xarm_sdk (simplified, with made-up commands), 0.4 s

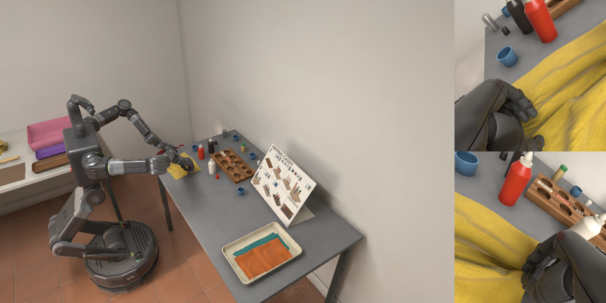R 559 -119 31, 3 9 -100, 100 2 3, 0, tips 16 44 121, 21 59 124, 4 58 124, -13 56 121, -28 58 109. L 525 91 16, 3 -10 -99, -100 -5 -2, 26, tips 15 -26 125, 21 -67 125, 4 -67 125, -13 -67 122, -28 -69 109. Base. Camera 59 -1609 1281, 39 71 -58, 87 -49 -2
right.set_servo_cartesian([559.3, -118.7, 31.3, 178.1, -5.3, 91.5])
right.set_gripper_position(0)
right.move_thumb(16.3, 44.5, 121.3)
right.move_index(20.6, 59.0, 124.3)
right.move_middle(4.1, 58.4, 124.1)
right.move_ring(-12.6, 55.9, 121.4)
right.move_little(-27.7, 58.2, 108.9)
left.set_servo_cartesian([525.1, 90.8, 15.6, -178.7, -5.7, -87.2])
left.set_gripper_position(233)
left.move_thumb(14.8, -25.8, 124.5)
left.move_index(20.6, -66.9, 125.2)
left.move_middle(4.1, -67.3, 125.1)
left.move_ring(-12.7, -67.5, 121.6)
left.move_little(-27.8, -69.4, 109.4)
base.move(0.0, 0.0, 0.0)

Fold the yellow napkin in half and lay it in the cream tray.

right.set_servo_cartesian([559.8, -118.8, 30.9, 178.1, -5.3, 91.5])
right.move_thumb(16.5, 52.1, 118.3)
right.move_index(20.3, 52.9, 122.3)
right.move_middle(4.7, 56.7, 123.6)
right.move_ring(-12.7, 56.7, 121.4)
right.move_little(-27.6, 58.2, 108.9)
left.set_servo_cartesian([527.8, 91.5, 12.2, -178.7, -5.6, -87.2])
left.set_gripper_position(2)
left.move_thumb(16.7, -45.0, 119.6)
left.move_index(20.6, -58.4, 123.2)
left.move_middle(4.1, -62.6, 124.0)
left.move_ring(-12.7, -61.3, 121.6)
left.move_little(-27.8, -63.8, 109.4)
base.move(0.0, 0.2, 0.0)
